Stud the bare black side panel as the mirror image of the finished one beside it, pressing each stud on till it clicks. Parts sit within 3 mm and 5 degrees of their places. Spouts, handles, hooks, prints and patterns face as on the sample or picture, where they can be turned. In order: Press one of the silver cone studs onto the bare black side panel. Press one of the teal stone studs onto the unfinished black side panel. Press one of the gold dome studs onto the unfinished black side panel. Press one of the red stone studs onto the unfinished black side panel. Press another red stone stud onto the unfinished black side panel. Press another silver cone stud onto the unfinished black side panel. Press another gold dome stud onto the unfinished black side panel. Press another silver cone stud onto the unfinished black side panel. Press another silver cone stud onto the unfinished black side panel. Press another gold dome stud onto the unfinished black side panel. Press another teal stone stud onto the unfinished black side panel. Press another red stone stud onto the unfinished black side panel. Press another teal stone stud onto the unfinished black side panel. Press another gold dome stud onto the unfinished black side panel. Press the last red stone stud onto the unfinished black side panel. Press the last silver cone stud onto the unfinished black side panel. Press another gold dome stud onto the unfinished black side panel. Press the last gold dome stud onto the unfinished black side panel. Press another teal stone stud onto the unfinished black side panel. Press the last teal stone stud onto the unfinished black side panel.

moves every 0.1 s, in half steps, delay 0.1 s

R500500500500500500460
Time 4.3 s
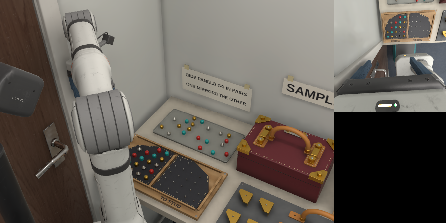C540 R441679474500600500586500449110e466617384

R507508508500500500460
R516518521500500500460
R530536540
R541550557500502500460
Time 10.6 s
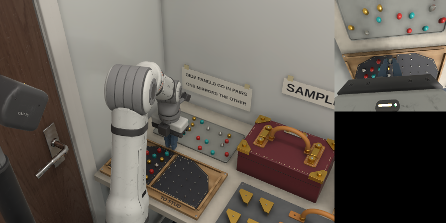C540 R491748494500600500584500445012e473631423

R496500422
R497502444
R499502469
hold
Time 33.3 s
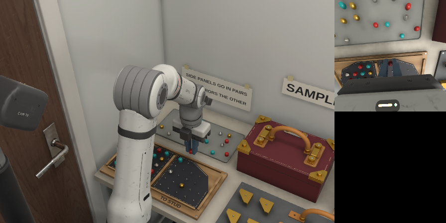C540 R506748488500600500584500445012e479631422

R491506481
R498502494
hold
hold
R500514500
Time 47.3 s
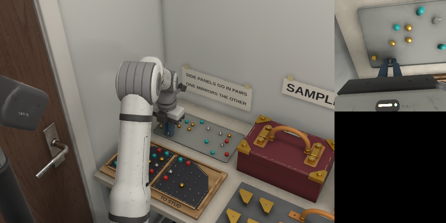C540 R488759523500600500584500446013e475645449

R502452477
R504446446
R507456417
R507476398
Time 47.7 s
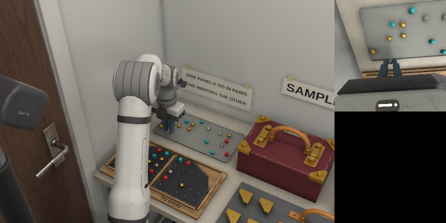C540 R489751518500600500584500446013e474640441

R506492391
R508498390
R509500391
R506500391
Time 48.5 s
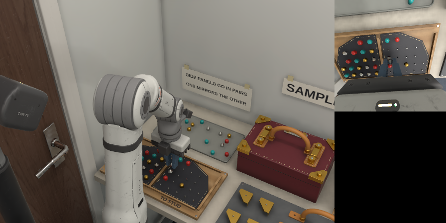C540 R491748473500600500584500446013e471626407

R502506469
R502504487
hold
hold
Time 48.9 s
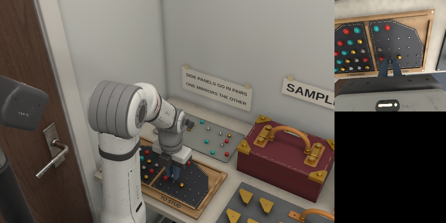C540 R492749465500600500584500446013e470625402

hold
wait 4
R500514503
R500526503
R500530500
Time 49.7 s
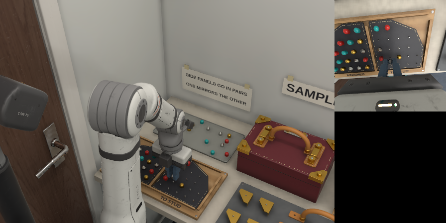C540 R492750465500600500584500446013e470625403

R502528499
R500528500
R500528500
R499512498
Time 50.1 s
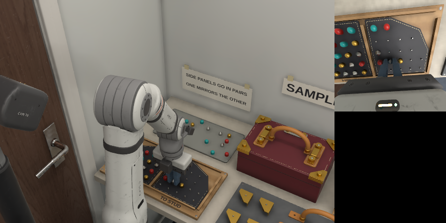C540 R492756465500600500584500446013e472626408

R499502498
R499500498
hold
R500500500
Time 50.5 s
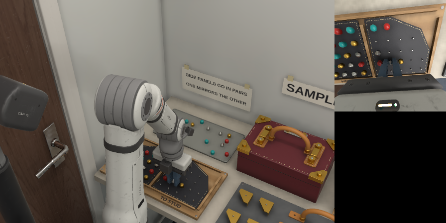C540 R492756465500600500584500446012e472626408

hold
R500500500500500500510
R500498500500500500505
R500496500
R500494500
R500490500
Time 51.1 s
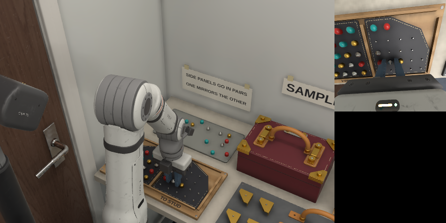C540 R492756465500600500584500446022e472626408

R500482500
R500476500
R500484500
R501494502
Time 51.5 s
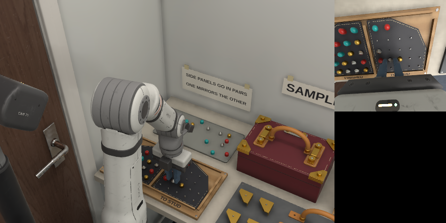C540 R492752465500600500584500446017e471626405

hold
hold
R499502498500500500483
R499504498
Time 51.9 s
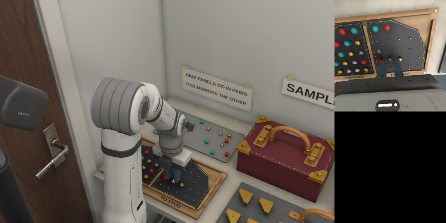C540 R492752465500600500584500446017e471626405

R500508500
R500510500
R500518500
R499528498
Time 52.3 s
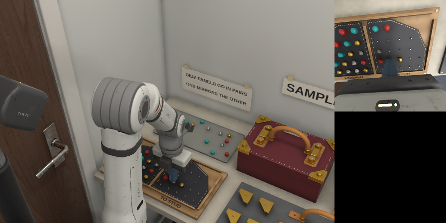C540 R492752465500600500584500446000e471626405

hold
R500522497
R500508497
R499494498
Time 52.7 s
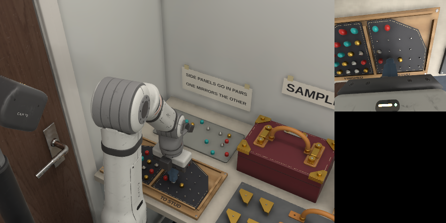C540 R492753465500600500584500446000e471626406

R499492498
R500492500
hold
hold
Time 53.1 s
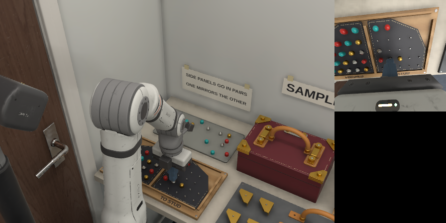C540 R492752465500600500584500446000e470626404

R504494517500500500520
R510488542
R516488573
R520494594
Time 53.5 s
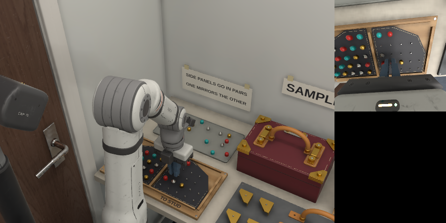C540 R493750471500600500584500446011e471626407

R524498607
R523500609
R523498609
R523500609
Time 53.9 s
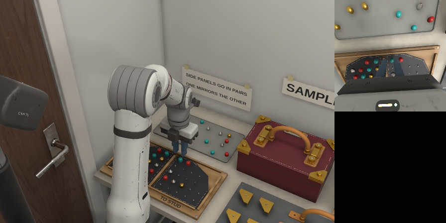C540 R499749493500600499584500446020e476631423

R525500608
R524502607
R523508602
R521516591
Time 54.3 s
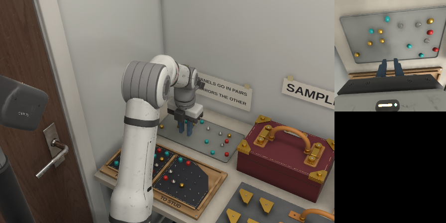C540 R504750516500600499584500446020e480640439

R515522563
R507522536
R502514514
hold
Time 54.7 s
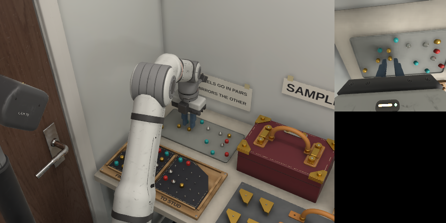C540 R507754528500600499584500446020e483648451

hold
hold
hold
R500512497
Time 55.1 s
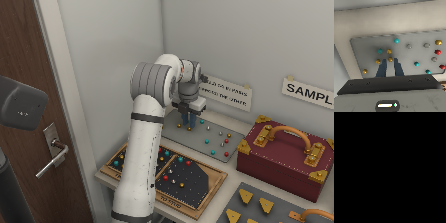C540 R507754528500600500584500446020e483649451

R500524497
R500526497
R500516500
hold
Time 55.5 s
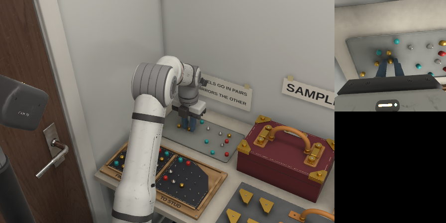C540 R507758528500600500584500446020e484650452

R500502500
hold
hold
R500500500500500500480
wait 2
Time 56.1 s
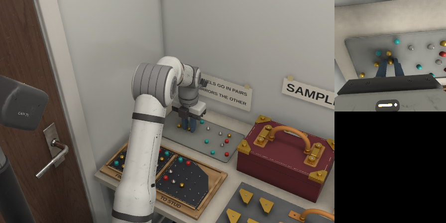C540 R507759528500600500584500446020e484650453

hold
hold
hold
R499488498
R499468498
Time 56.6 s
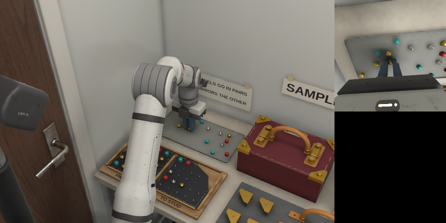C540 R507759528500600500584500446013e484650453

R496452480
R492446448
R486454417
R483474401
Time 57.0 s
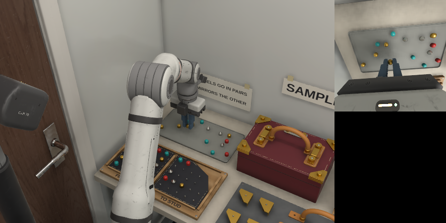C540 R505749521500600500584500446013e482644446

R480492395
R481500392
R482500391500500500500
R481500392
